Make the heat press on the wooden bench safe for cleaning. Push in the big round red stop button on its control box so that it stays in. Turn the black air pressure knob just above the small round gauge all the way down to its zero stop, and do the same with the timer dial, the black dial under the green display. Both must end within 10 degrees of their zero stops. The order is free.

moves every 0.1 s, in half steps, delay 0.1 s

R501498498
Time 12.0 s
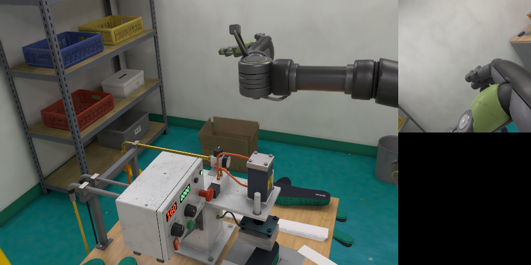C528 R522561474450513585585492552083t516498613i525600610m507602614r489602610l471598591e594562394

R499502497
R493512495498498499500
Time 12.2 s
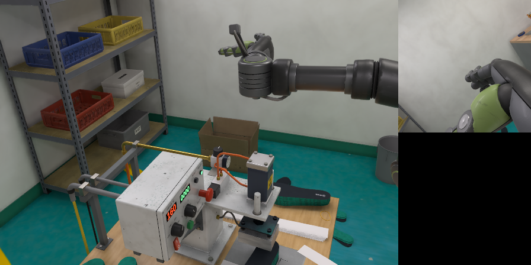C528 R522561474450514585585492552083t516498613i525600610m507602614r489602610l471598591e594562394

R478528493497496498500e492496516
R463548487495494497500e482494529
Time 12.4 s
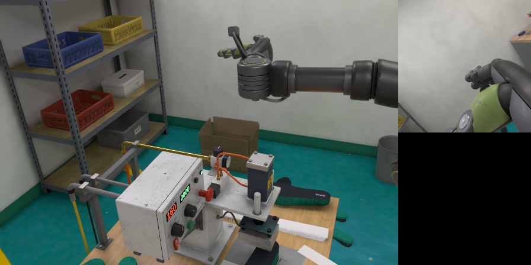C528 R521562474449514585585492552083t516498613i525600610m507602614r489602610l471598591e594563394

R448566481494492498500e476494542
R439582473491488499500e471498550
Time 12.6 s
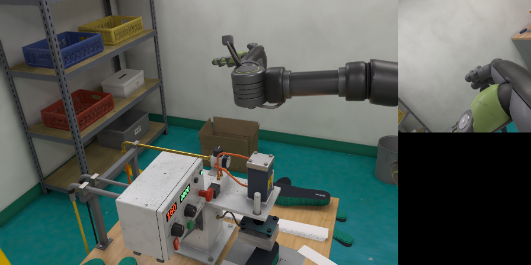C528 R517568472448517583584492554083t516498613i525600610m507602614r489602610l471598591e592562397

R432588461489484502500e468500558
R434588448486480507500e468502565
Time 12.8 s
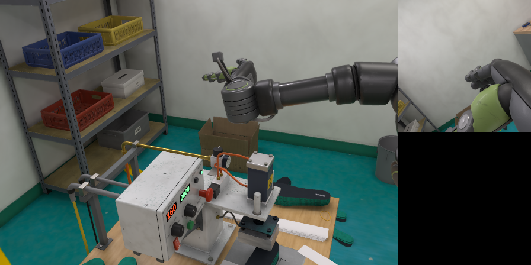C528 R510577469444520580581494558083t516498613i525600610m507602614r489602610l471598591e589562402

R439584437481480514500e468506572
R447572432476480520500e467510577
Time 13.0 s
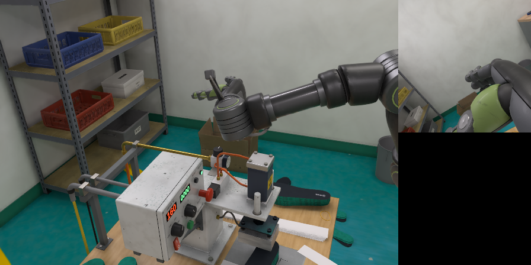C528 R502586464438522575577500564083t516498613i525600610m507602614r489602610l471598591e586562408

R454554430474482528500e470516579
R463534434470484533500e474520577
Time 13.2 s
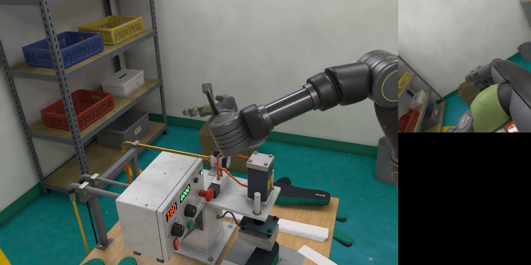C528 R497593457431523569572511568083t516498613i525600610m507602614r489602610l471598591e582563416

R475516441468488536500e480524576
R486498454469494539500e483526571
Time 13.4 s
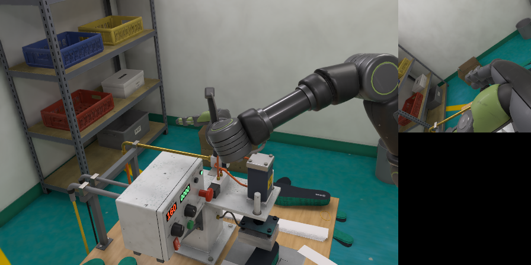C528 R493597450425521563567527570083t516498613i525600610m507602614r489602610l471598591e579565424

R492486466469498539500e486528563
R497480479472500534500e491526552
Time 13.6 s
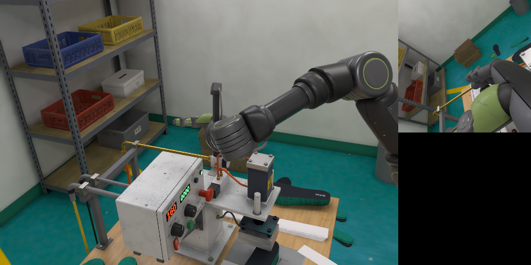C528 R491596446422517560561544566083t516498613i525600610m507602614r489602610l471598591e578568431

R501478488475502529500e495522543
R503480495483504522500e496516531
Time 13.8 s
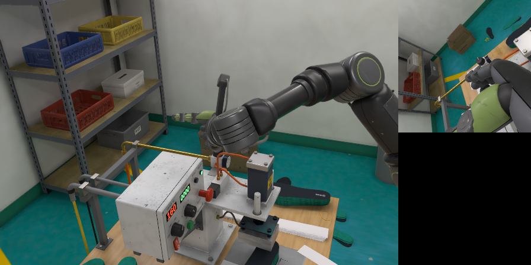C528 R491594444420514559555557561083t516498613i525600610m507602614r489602610l471598591e577570436

R504486498488504514500e498512521
R504494498495502507500
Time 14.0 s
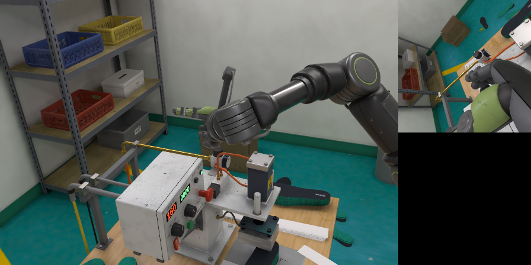C528 R491592444420512559552564557083t516498613i525600610m507602614r489602610l471598591e576572440

hold
hold
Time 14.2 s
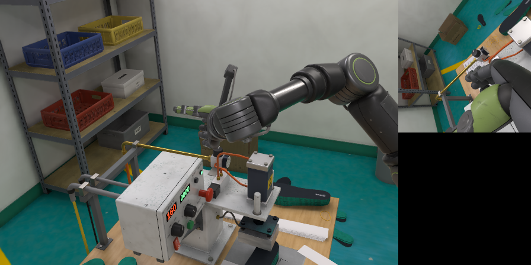C528 R491592444420511559551566555083t516498613i525600610m507602614r489602610l471598591e576573441

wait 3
R504496498
hold
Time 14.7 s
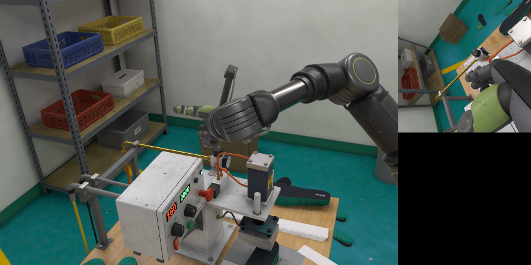C528 R491592444420511559551566556083t516498613i525600610m507602614r489602610l471598591e576573441

hold
hold
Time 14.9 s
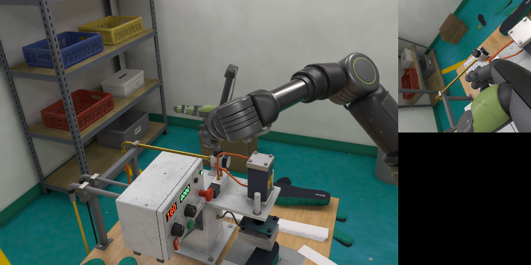C528 R491591444420511559551566556083t516498613i525600610m507602614r489602610l471598591e576573441

R508514488496496502500t500501500i500499500m500499500r500499500l500499500
R514534476491492503500t500507500i500494502m500493500r500494501l501496502
R523554467484486506500t500512500i500490503m500488500r500489501l501492504
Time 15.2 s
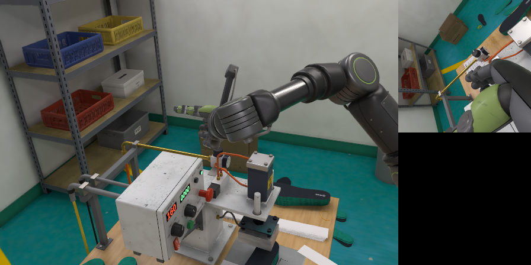C528 R492592443420511559550566556083t516498613i525600610m507602614r489602610l471597591e577573441

R527568460480482508500t500511500m500488500r500485501
R530582455479480510500t500511500i500491502m500488500r500487500
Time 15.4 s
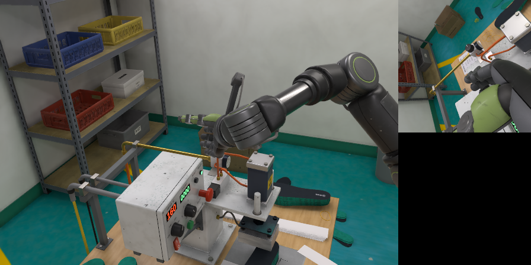C528 R493598440417513554546570554076t516504614i525596611m506596614r489596611l471594593e578574444

R532590457476480510500t500511500i500489502m500488500r500488500l500493503
R529596457476478510500t500510500i500489501m500490500r500495500l500491503e497556558
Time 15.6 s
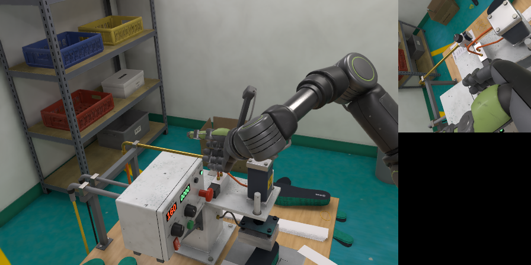C528 R496606435413513547540576552063t516510614i525590613m506589614r489586611l472590595e579576449

R528600459474478509500t500508500i500495501m500495500r500496500l500491503e487586569
R524600465474478509500t500502500i500497500m500497500l500496501e485604565
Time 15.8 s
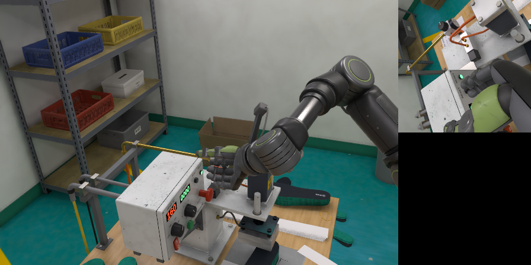C528 R499616430409514539533581548049t516516614i525583614m506582614r489581611l472585596e579581454

R520600470476478510500t500503500i500499500l500498501e492610558
R516594477479480510500e504606551
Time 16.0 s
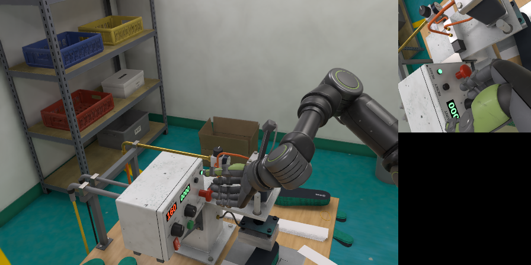C528 R501626427406514531526587543045t516520614i525581614m506580614r489580611l472581598e577591461

R513584485482482509500e515594542
R508562491486486507500
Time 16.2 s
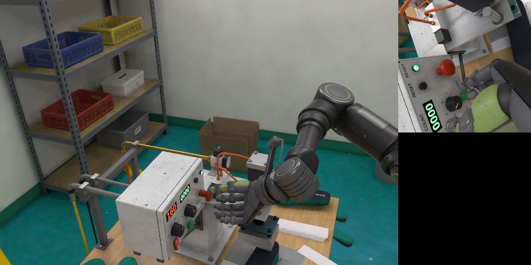C528 R503637424403512523520591537043t516520614i525580614m506579614r489580611l472580598e577602466

R505546493491490503500
R501524496494494501500t500501500i500504500
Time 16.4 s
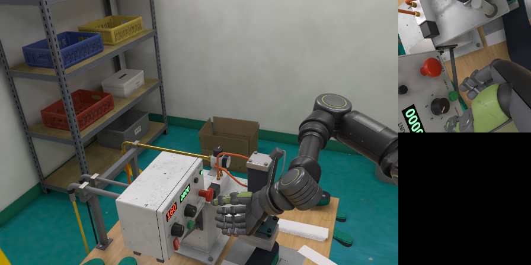C528 R504644423402510517516593533042t516521614i525580614m506579614r489580611l472580598e579609469

Rt500505499i500502500m500499500
Rt500500499m500500499
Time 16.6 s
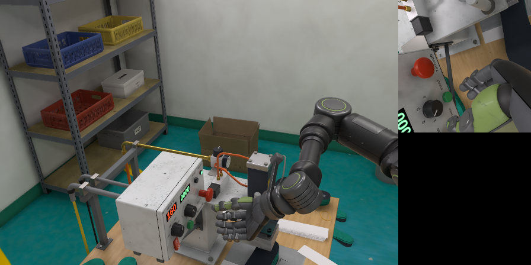C528 R504647423402510515514594531042t516521614i525581614m506579614r489580611l472580598e580612470

Rt500499500i500497500m500501500
Ri500497500m500501500
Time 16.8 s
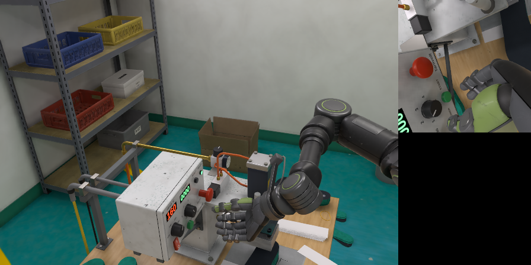C528 R504647423402510514514594531040t516524613i525582614m506578614r489580611l472580598e580612470

hold
hold
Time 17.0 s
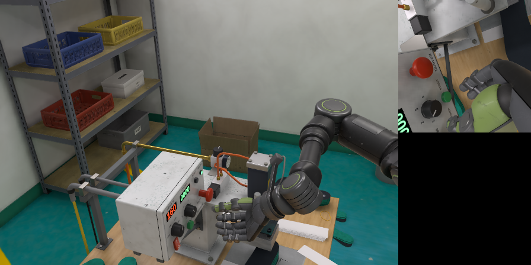C528 R504647423402510514514594531042t516521613i525579614m506579614r489580611l472580598e580612470

R500498500
Rt500502500i500504500l500502500
Rt501508499i500501500m500498500
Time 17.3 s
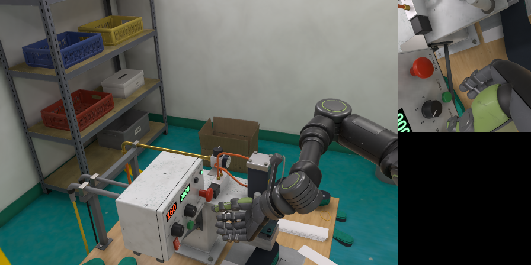C528 R503647423402510514514594531042t516521613i525579614m506579614r489580611l472580598e580612470

Rt501513497i500497500m500496499l501500500
Rt500498500i500497500m500499500
